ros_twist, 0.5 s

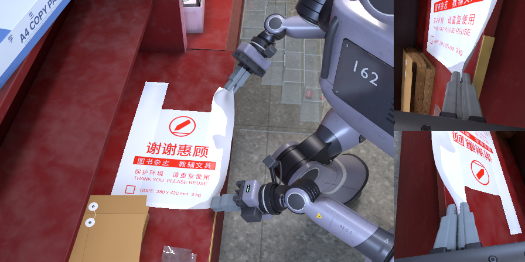R 172 -419 32, 86 9 -51, 48 -48 73, 6. L 432 -152 27, 53 -69 -49, -34 35 -87, 2. Camera 757 307 968, -34 -54 -77, -80 60 -7

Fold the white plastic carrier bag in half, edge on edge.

right_twist: {linear: {x: 0.000, y: 0.000, z: 0.000}, angular: {x: 0.00, y: 0.00, z: 0.00}}
right_gripper: {position: 0.000}
left_twist: {linear: {x: 0.000, y: 0.000, z: 0.000}, angular: {x: 0.00, y: 0.00, z: 0.00}}
left_gripper: {position: 0.000}
